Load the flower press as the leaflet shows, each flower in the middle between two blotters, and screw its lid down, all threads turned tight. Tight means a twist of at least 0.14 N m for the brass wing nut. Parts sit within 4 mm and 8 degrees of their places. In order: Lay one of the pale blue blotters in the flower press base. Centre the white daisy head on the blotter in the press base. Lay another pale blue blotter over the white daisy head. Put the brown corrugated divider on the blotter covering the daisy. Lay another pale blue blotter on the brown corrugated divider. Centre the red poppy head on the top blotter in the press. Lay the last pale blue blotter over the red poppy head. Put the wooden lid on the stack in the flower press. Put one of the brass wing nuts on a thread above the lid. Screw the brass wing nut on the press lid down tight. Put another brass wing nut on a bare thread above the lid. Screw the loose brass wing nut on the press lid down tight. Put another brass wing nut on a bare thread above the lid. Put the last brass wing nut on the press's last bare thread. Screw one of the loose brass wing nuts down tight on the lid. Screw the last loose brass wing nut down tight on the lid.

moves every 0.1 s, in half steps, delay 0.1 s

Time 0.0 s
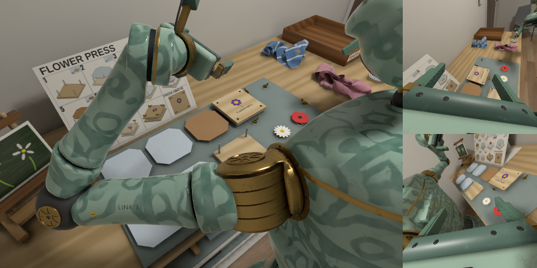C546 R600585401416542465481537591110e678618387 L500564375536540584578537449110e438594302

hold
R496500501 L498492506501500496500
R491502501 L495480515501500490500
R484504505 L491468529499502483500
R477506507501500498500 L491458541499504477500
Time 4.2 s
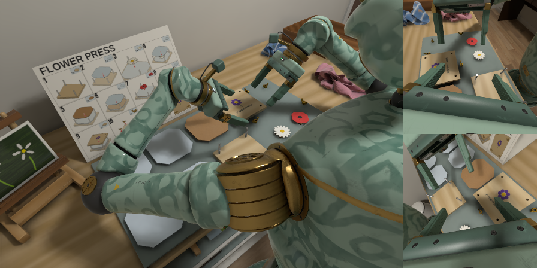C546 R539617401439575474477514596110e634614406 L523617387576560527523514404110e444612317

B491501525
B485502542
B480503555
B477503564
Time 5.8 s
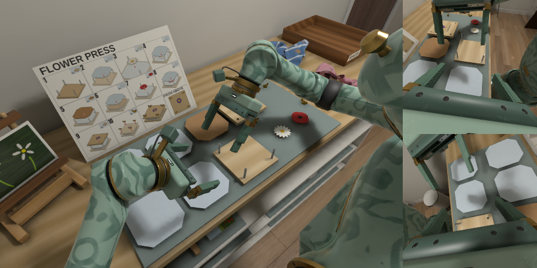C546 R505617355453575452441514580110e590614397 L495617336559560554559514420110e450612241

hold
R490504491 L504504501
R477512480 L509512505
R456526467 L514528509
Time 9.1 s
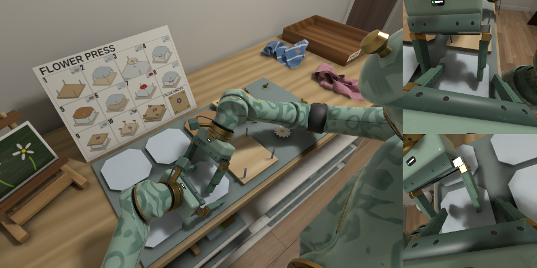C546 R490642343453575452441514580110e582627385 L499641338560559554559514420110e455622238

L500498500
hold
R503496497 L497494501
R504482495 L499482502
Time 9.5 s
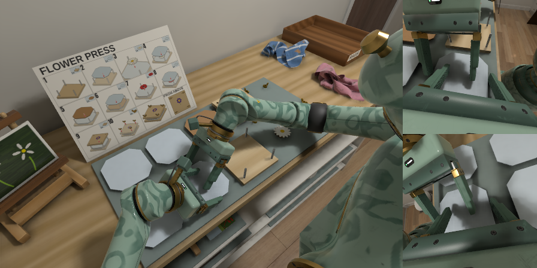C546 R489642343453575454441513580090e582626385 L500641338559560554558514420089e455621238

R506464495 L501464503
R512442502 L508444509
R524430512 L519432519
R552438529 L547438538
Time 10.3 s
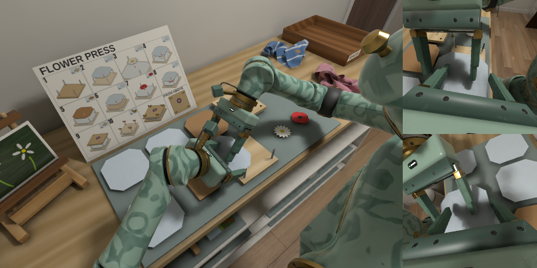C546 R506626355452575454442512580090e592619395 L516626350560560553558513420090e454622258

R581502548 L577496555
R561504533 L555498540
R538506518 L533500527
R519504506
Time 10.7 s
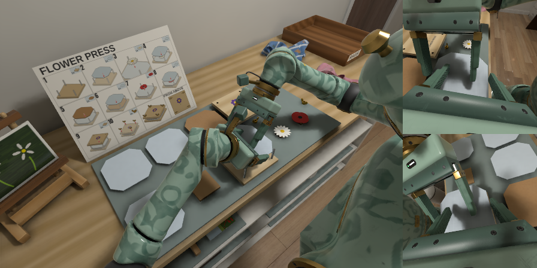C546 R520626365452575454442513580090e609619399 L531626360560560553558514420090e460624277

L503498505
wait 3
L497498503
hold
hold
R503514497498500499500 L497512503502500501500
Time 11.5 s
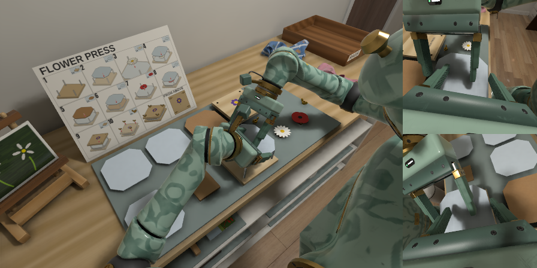C546 R522627366453575454442513580090e612619399 L532626360560560553558513420090e461625279

R503530499498502499500 L494530505502502501500
R501548498 L494548505
R501558496499500497500 L497556503
R504550495 L497548501
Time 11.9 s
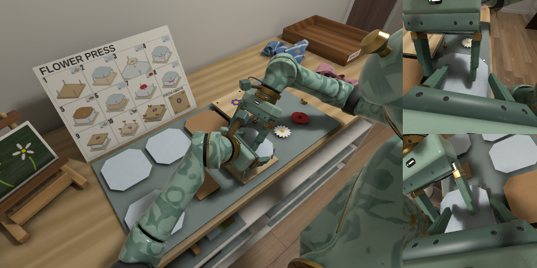C546 R521633366452575454443513581090e614622398 L532631361561560553557513419090e462627277

R504534495e508520488 L497534501
R504518495e503514490 L497518501
hold
hold
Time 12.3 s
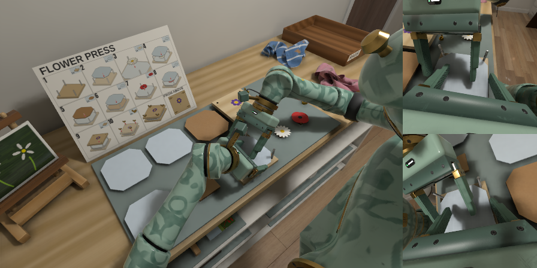C546 R522640366452575454443513581090e616626396 L532639361561559553557513419090e463631274

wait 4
R498498499 L501498498
R494496505 L504496495
R496484505 L504484495
R501470503 L499470497
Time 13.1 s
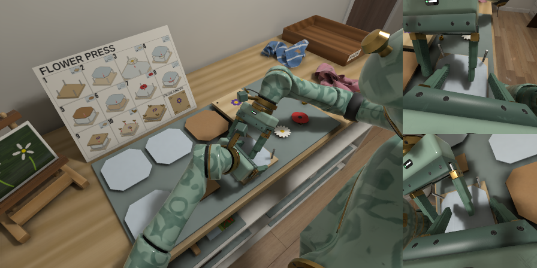C546 R521640367453575454443514581089e615625396 L532639360560559553557514419089e463631273

R513452506501500504500 L485452502499500502500
R526440512502500507477 L466442508497500501521
R551448524503498509500 L439448515497500501500e478466504
R573464535503498509500 L414464520499498502500
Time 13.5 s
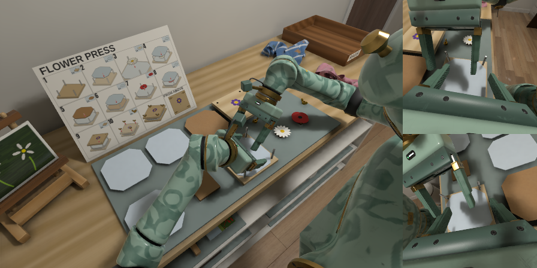C546 R523631369451574454442512581075e616621398 L529630361560560553558514419103e460625276

R588482542501498509500 L403480522499498502500
R593496544502498507500e608488483 L398492525
R595508546502500507500 L396498524499500502500
R591518545502500507500 L396498524499498504500
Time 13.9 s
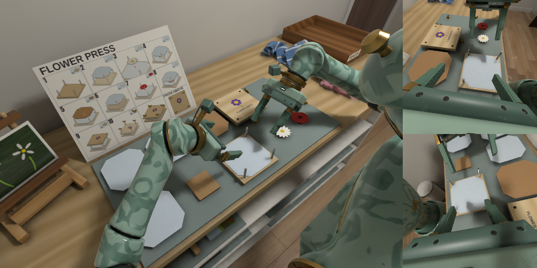C546 R541627377446571455441506581066e636618397 L509625365559561553558514420110e456619273

R576530538502498507500 L397498522
R558540528504498508500 L399498523
R533538516503498505500 L406500521497500501500
R515528507501498503500 L421500518497500503500
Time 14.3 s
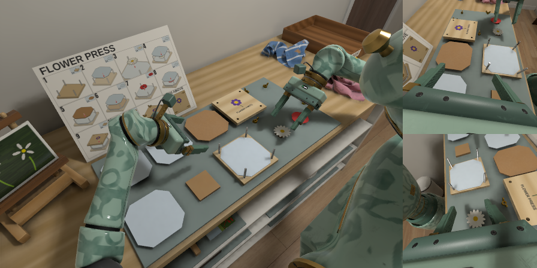C546 R557632386442569456441501581066e656613390 L487625371558562553558514420110e453613273

R504514501 L446498513
L467498506
L485500502
L496500501
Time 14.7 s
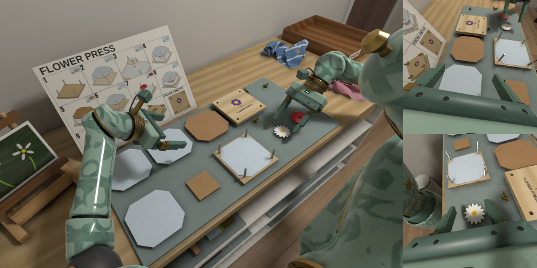C546 R559636387441568456440500580066e658613388 L474625374557564552558513419110e452609276

hold
hold
hold
R501516504
R500532508
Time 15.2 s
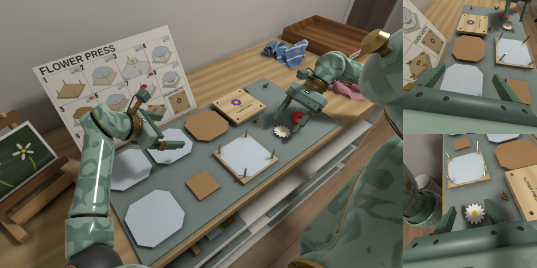C546 R559636386442568456440500580066e658613388 L473625374557564552558514420110e452609277

R500536506
R501530503
R501518498 L501498498
R501506498
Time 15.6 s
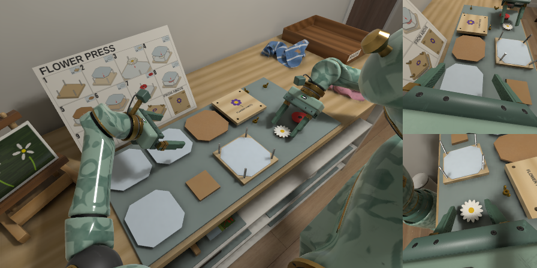C546 R559643388442568456440500580066e658615387 L473625374557564552558514420110e452609277

hold
R500498500500502500497
R500498500500502500496
hold
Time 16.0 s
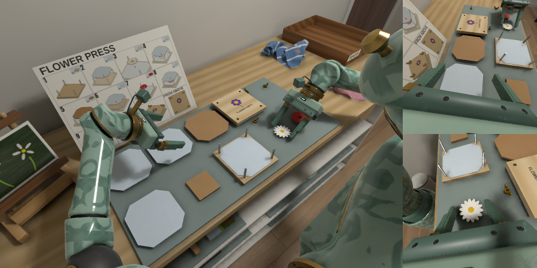C546 R558644388441568457441500580063e659615387 L473625374557564552558514420110e452609277

R501498498500500500497
hold
R501500498500500500497
hold
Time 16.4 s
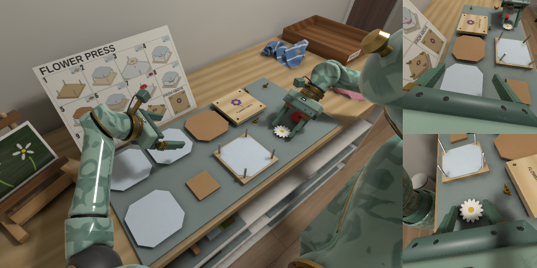C546 R558644388441568457441500581059e659615387 L473625374557564552558514420110e452609277

R500498500500500500497
R500498500
R500498500499500502497
hold
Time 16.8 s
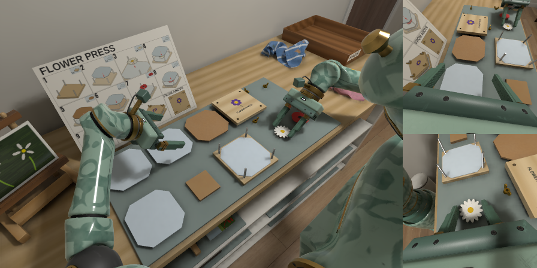C546 R558644388441568457441500581053e659615387 L473625374557564552558514420110e452609277

hold
R503498499
R503486499
R501470498
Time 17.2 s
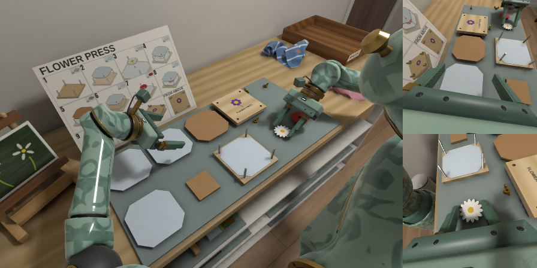C546 R559644388441568457441500581052e659615387 L473625374557564552558514420110e452609277

R494450494
R487438488
R468442473
R448454459e440524523
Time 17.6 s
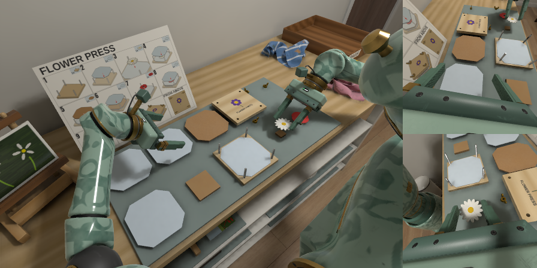C546 R556633386441568457441500581052e657613389 L473625374557564552558514420110e452609277

R431470447e421536524
R422486440500500500500e414536521
R421494438e409534516
R420498440
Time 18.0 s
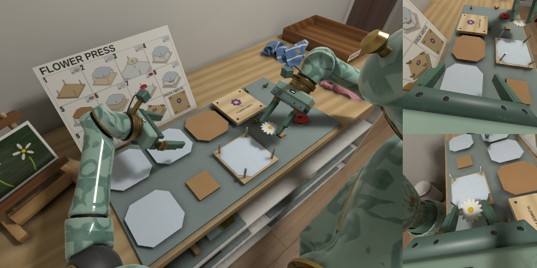C546 R541628375441568456440500580052e642619394 L473625374557564552558514420110e452609277

R429502445
R439504454
R458506468
R477506480
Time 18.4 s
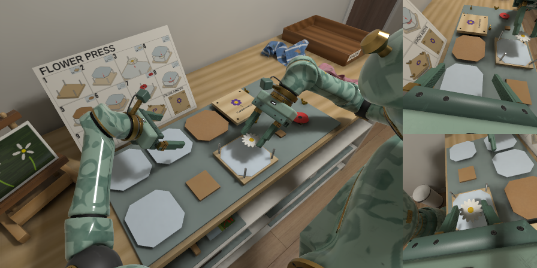C546 R527628364441568456440500580052e624624396 L473625374557564552558514420110e452609277

R492504491
R499500497
hold
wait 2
R500514500
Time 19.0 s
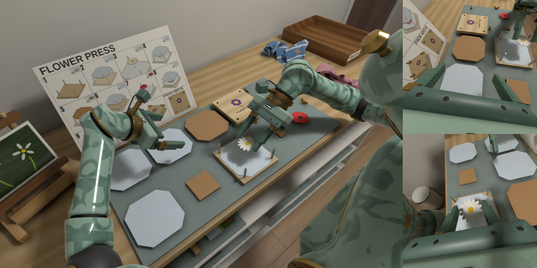C546 R525629362441568456440500580052e621625396 L473625374557564552558514420110e452609277

R498530499
R500546500
R500554500
R501546498
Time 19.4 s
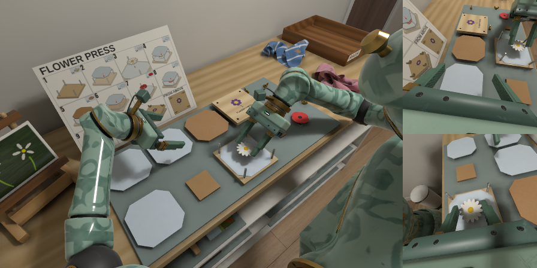C546 R525636362441568456440500580052e623628394 L473625374557564552558514420110e452609277

R501530498
R502514501
hold
hold
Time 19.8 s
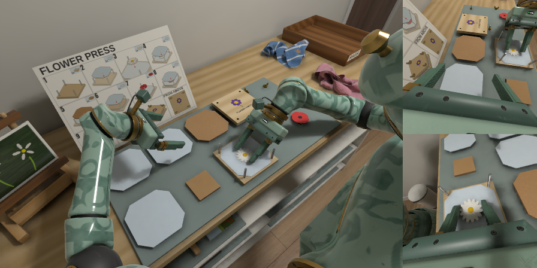C546 R525642362441568456440500580052e625630392 L473625374557564552558514420110e452609277

R501502498
R501502498500500500514
hold
hold
hold
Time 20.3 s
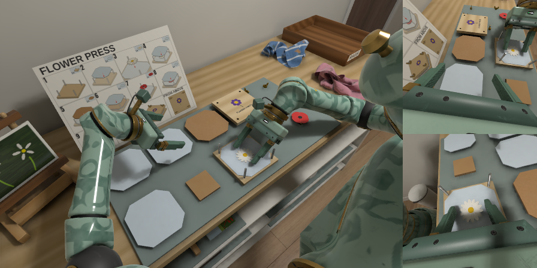C546 R525642362441568456440500580066e625630392 L473625374557564552558514420110e452609277

R500498500
R500488500
R498474499
R496460499
R489450503498500499500 L499498497
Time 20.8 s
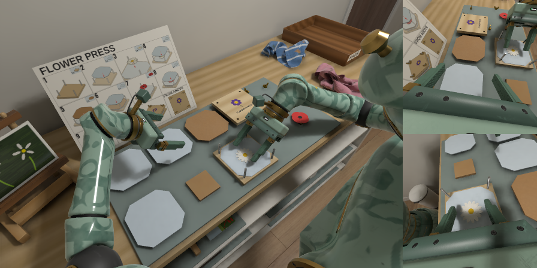C546 R524639362441568456440500580066e624629392 L473625374557564552558514420110e452609277

R462448513496500499500e445482514 L495500496
R436450524494500498540e422480514 L494500494
R415462532494500498540 L490500493
R405478537494500498536 L490500491
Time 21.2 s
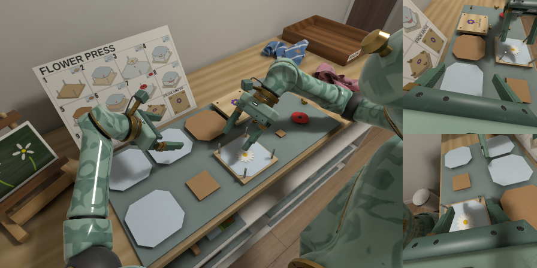C546 R514628366442567454440503580089e613625396 L472625373557564552558514420110e452609276

R400488538494502500500 L490498491
R398494540494502500500 L490500491
R400494540 L490500491
R402494539496502499500 L490500491500498500500
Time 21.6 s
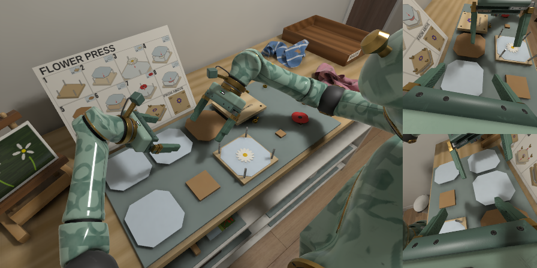C546 R493626374443566451440508580110e594619396 L470625371557564552558514420110e451608274

R417496531 L494498494
R435498522497502501500 L497498497
R451498516
R459498512
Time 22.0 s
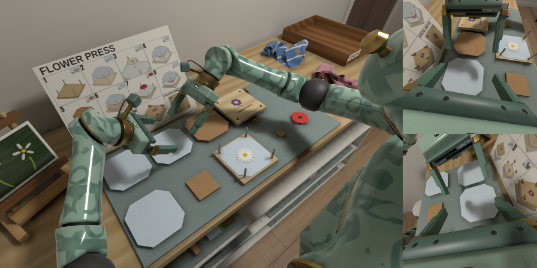C546 R477625380444565449440511580110e577610392 L469625370557564552559514420110e451608273

R454498507498502499500 L509500505
R450500499496500499500 L518502510
R457514489496500499500 L523514513
R471530485498502499500 L522526515
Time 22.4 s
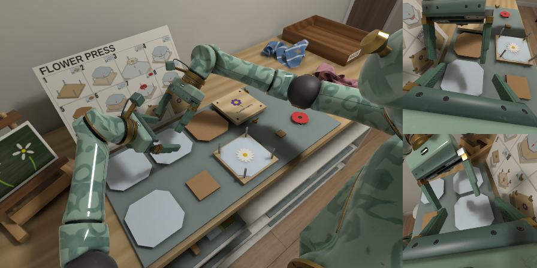C546 R467626381444564447440513579110e567603387 L471626372557564552559514420110e451609274

R486534490498502499500 L515530511
R495528496 L507524504
R499516497 L503512499
hold
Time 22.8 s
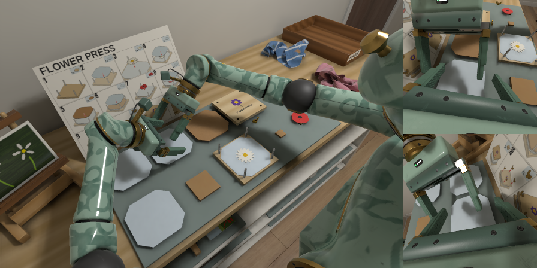C546 R464632379444564447441514579110e562604383 L473631374557564552559513420110e453612276

hold
R502498501
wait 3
R500508500 L500508500
R500520500 L500520500
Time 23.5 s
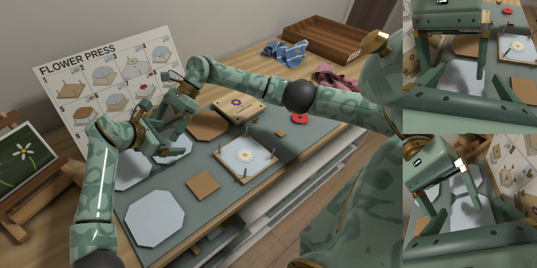C546 R464633379444564447441514580110e562604383 L473632374557564552559514420110e453612275

R500534500 L500532500
R500542500 L500538500
R500536500 L501534498
R500524500 L501522498
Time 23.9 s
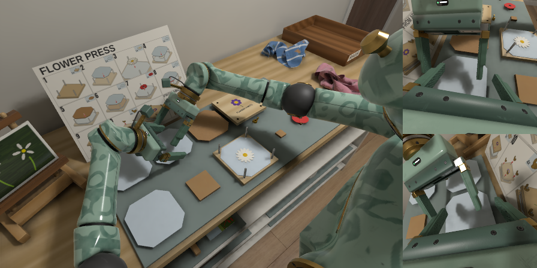C546 R464639379444564447441514579110e562606381 L473638374557564552559514420110e454615275

R501510498 L501510498
hold
hold
R502498501500502500479 L502498501502500501479
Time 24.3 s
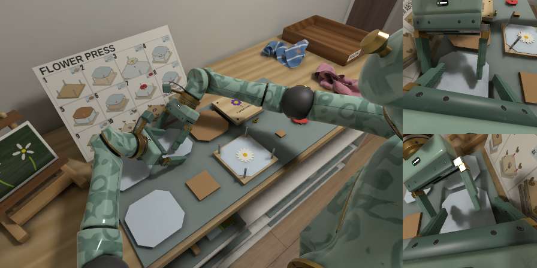C546 R464643379444564447441514579110e561607380 L473641374557564552559513420110e454616275

hold
hold
hold
R502496494 L497494501
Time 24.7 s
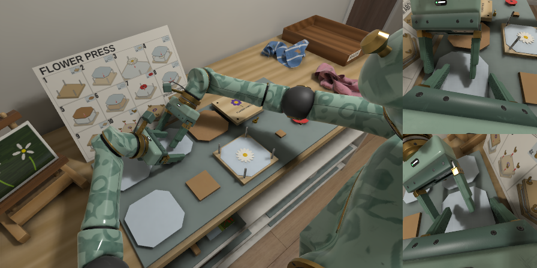C546 R464643380443564448442514580089e562608381 L473641374557563552558514420089e454616275

R501484496 L497484501
R504466495 L500468500
R511444493e510496514 L507448498e495486503
R524430491 L520436498
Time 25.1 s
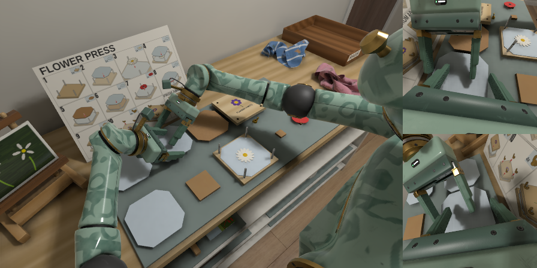C546 R464638379443564448442514580089e562607382 L474637374557563552558514420089e454615275

R550436486 L549440492
R580452479500498500500 L574454485
R600474474 L594472479
R609488471 L605486478
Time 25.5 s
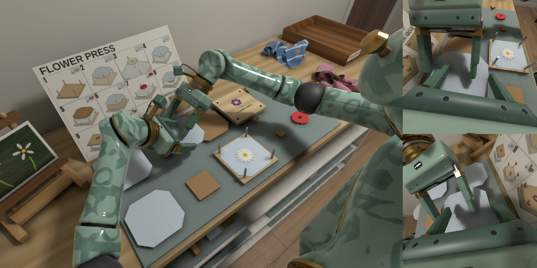C546 R476626377443564449442512581090e573610389 L486627371557564552558514420090e453613274

R612498470 L610494477
R612498470e593542516 L610496477
R612498470 L608496477
R610500469 L605496478e520524525
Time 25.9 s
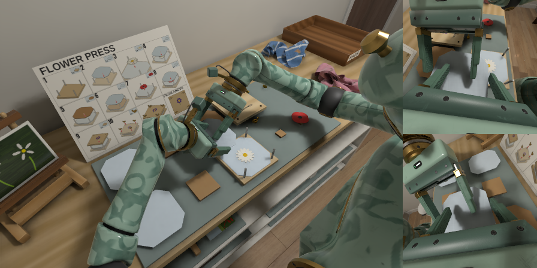C546 R499625372442564449442512581090e594620395 L509626366556564552559514420090e454617274

R601502473 L598498480e522524530
R587504475 L584498484e522518530
R563504480 L560498489
R538506485 L535500494
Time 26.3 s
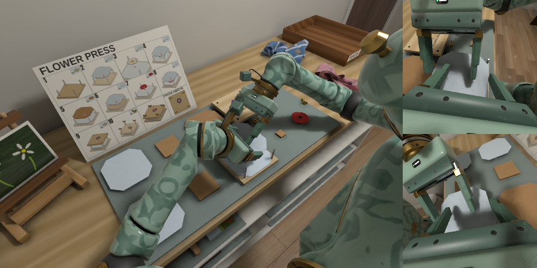C546 R519626368442563449442512581090e613625396 L528626361557564552558514420090e459622279

R518504491 L513500500
L501500503
hold
R501498496499498497500 L497498503
